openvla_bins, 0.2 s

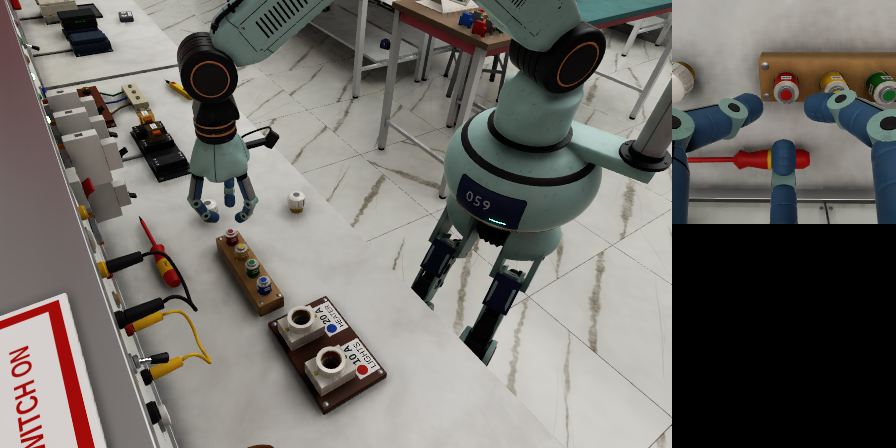R -186 -24 770, -5 74 68, 5 68 -73, 32, tips 0 -24 146, 21 12 147, -21 12 147. Base. Camera 607, 5 -74 -67

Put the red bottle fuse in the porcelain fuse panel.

128 143 140 128 128 128 58 128 128 128 128 128 128 128 128 128 128 128 128
